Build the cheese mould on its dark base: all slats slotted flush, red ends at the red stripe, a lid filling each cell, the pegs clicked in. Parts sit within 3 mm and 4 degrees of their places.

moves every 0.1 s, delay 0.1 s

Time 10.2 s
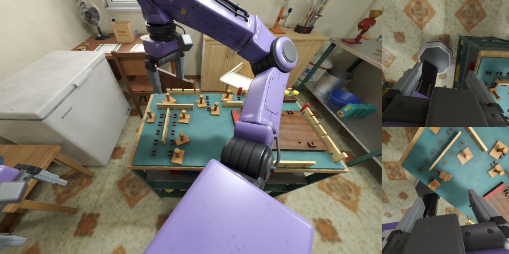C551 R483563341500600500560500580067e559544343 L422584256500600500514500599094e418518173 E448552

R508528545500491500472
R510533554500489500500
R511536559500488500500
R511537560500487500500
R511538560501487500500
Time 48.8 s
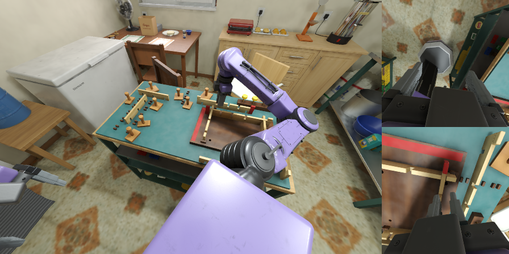C551 R538614377500600500490500600021e591588325 L422583255500600500514500599094e420518169 E448552

B500500576
B500500570
L500500500 B500500562
B500500551
B500500539
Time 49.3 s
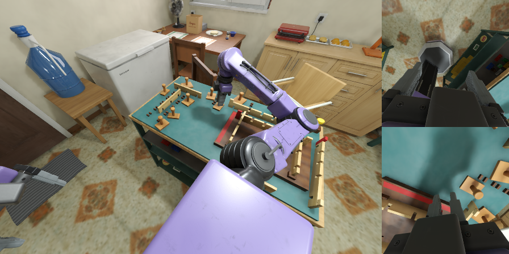C551 R538614377500600500490500600021e594588322 L422583255500600500514500599094e418518172 E448552

R501500500 B500500526
L501500501 B500500513
R502500499 B504500504
B513500500
R501500500 B525500499
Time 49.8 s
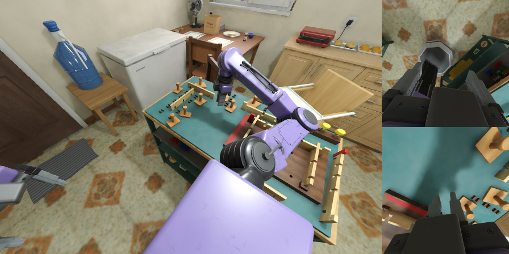C551 R538614377500600500490500600021e594588323 L422583256500600500514500599094e418518173 E448552

B536500499
B545500500
B554500501
B561500501
B566500500
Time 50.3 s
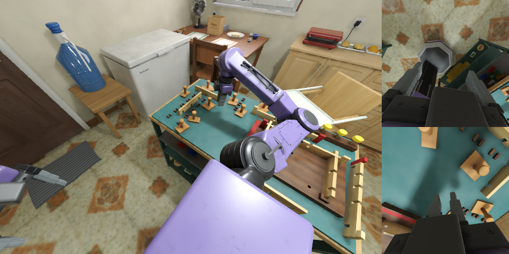C551 R538614377500600500490500600021e591589324 L421583256500600500514500599094e415518175 E448552

B569500500
L499500501 B571500501
B571500501
B569500501
B564500500
